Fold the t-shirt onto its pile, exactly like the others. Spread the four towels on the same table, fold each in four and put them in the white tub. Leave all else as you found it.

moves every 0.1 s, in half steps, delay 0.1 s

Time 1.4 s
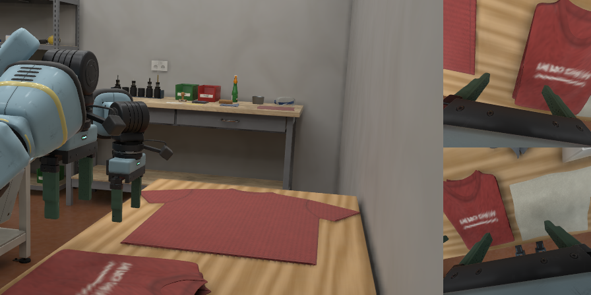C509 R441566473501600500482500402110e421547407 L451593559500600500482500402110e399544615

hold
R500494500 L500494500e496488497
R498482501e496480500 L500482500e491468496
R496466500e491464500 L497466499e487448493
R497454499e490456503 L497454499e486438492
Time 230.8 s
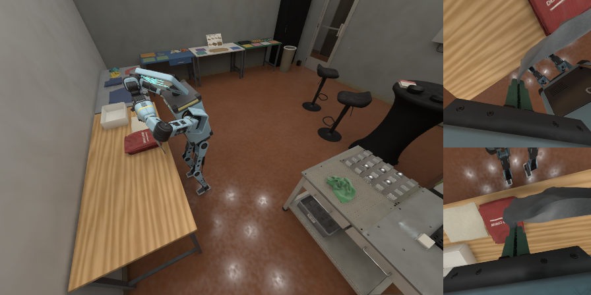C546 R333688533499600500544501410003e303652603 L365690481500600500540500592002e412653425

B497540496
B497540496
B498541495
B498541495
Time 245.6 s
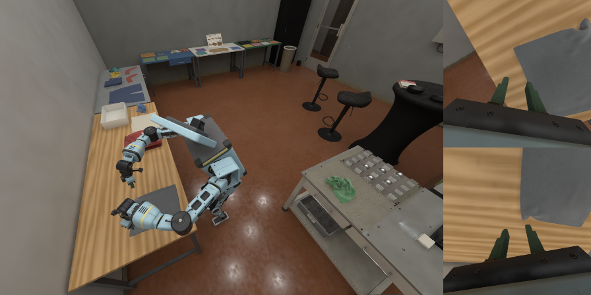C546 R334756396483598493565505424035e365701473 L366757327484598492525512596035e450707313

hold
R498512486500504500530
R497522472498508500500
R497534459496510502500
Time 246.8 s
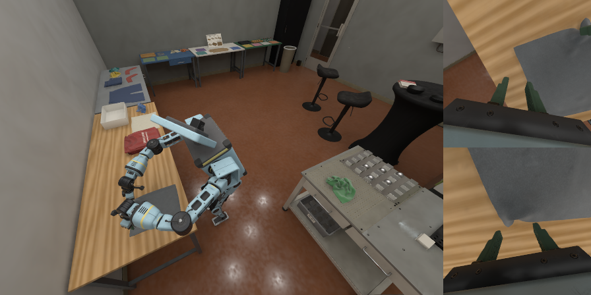C546 R332781378481598491543500410065e373714453 L366758327484598492525512596035e450707313

R498554496500500502500
R500544496
R500532498
R500516500
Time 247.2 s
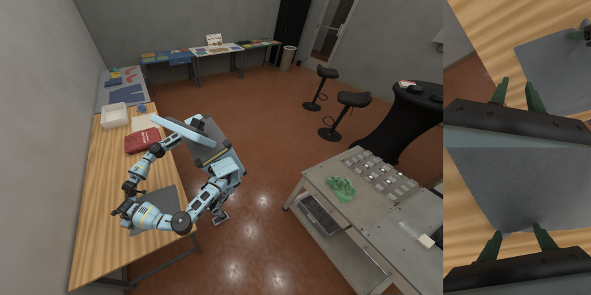C546 R332792377480598490543500410065e376721450 L366758327484598492525512596035e450707313

R500504500
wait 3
R500502500
R500504500
R500504500
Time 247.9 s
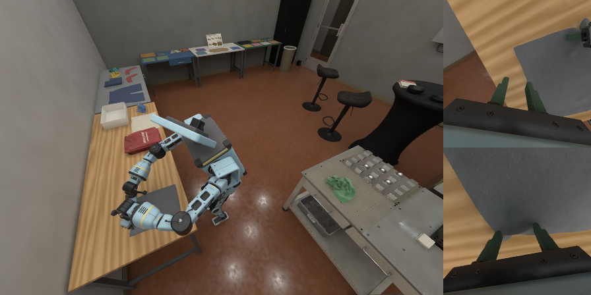C546 R332793377480597490543500410065e377722449 L366758327484598492525512596035e450707313

R498504500
hold
R500502500
hold
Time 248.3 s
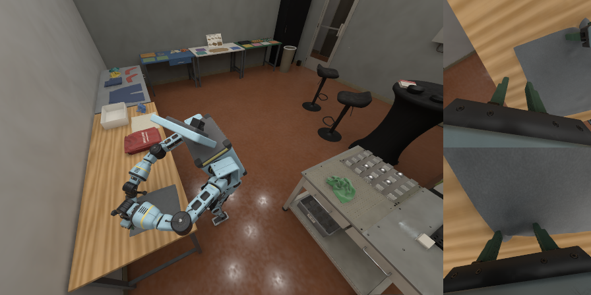C546 R332794377480597490543500410065e378722449 L366758327484598492525512596035e450707313

hold
R498502504500500500515
R495502509
R495502511
hold
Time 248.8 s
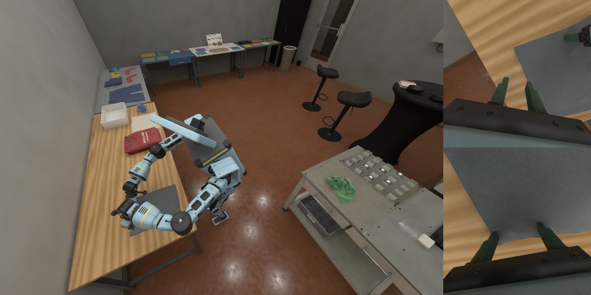C546 R331794378480597490543500410080e377723450 L366758327484598492525512596035e450707313

hold
hold
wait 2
R498502504500500500515
R495504509
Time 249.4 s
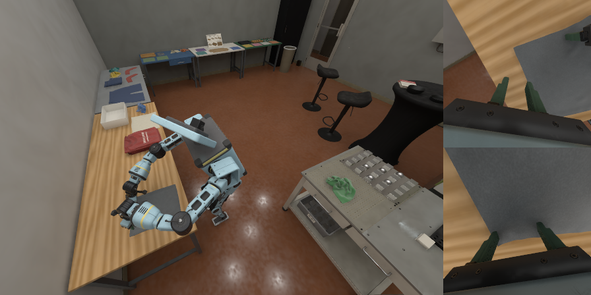C546 R331794378480597490543500410080e377723450 L366758327484598492525512596035e450707313

R495504511
hold
hold
hold
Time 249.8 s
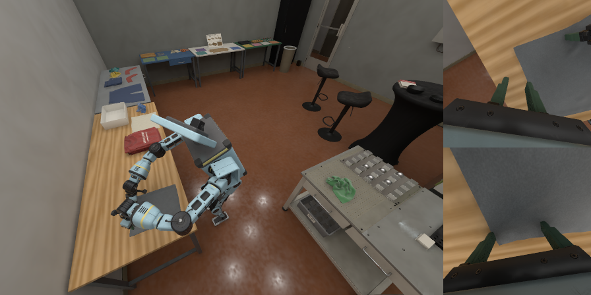C546 R331795380480597490543500410094e376723452 L366758327484598492525512596035e450707313

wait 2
R498480500500500500490 L498500500500500500505
R498458500500500500490 L498498500
R500440500500500500460 L500496500
R500434502502498500460 L502494500
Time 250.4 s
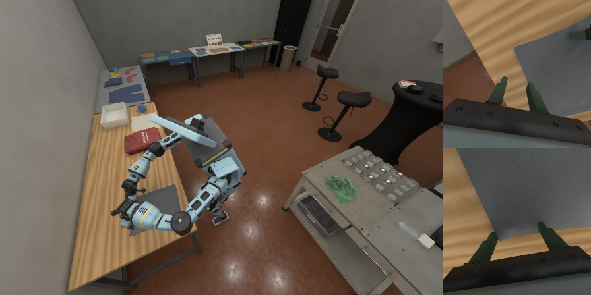C546 R330790380480597490543500410084e374720453 L366757327484598492525512596040e450707313

R502438504504486500460 L504492502500496500500
R505444511506472501471 L506490503502492500500
R506448521508464501500 L511486505502492500500
R507452529508464499500 L517482508500492500500
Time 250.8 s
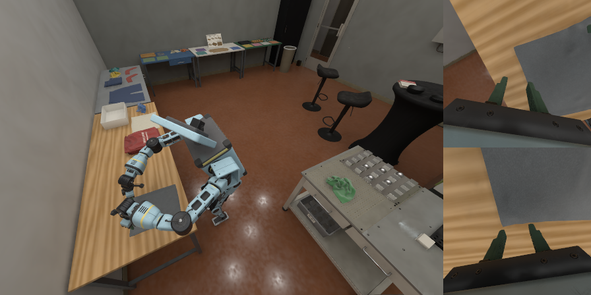C546 R331777381480598491553503415041e371713457 L367756328484598492522511597040e450706312

R510456535506464499500 L523480511500492500500
R511460542506464501500 L525478513502492500500
R513464546508466501500 L527478513502492500500
R513466546508466501500 L527478513502492500500
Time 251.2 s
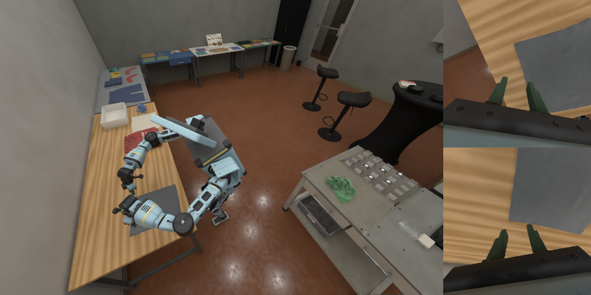C546 R333767389482598491574507433040e366707467 L371751330484598492515511598040e454705310

R515466544508464501500 L527480511502492500500
R515468542508464501500 L527480511502492500500e515486490
R514472538508466501500 L523482511502492500500
R514472534508466501500 L521484510502492500500
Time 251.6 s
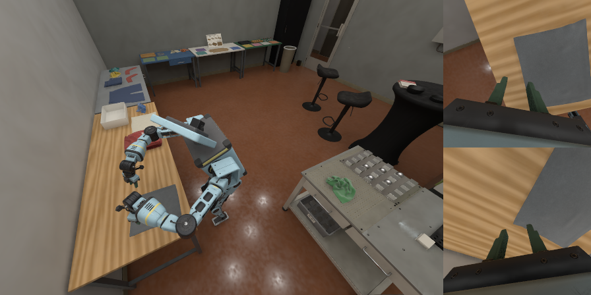C546 R336759399483598492589512457040e364702478 L377747332484598492509509599040e457702308

R515470528508464501500 L519486510502494498500
R515470526506464501500 L519488508500494498500
R515474526506466501500 L519488508500494500500
R515474528506466503500 L519488510502494500500
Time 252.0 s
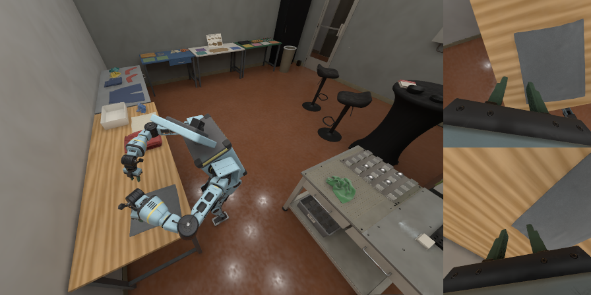C546 R340753406484598493597515483040e363698485 L382743334485599492504509600040e460701306

R515474526506464503500 L517486508502494500500
R515476524506464503500 L517488508
R515476524506464503500 L517488508500496500500
R517476524506464501500 L517490508502494500500
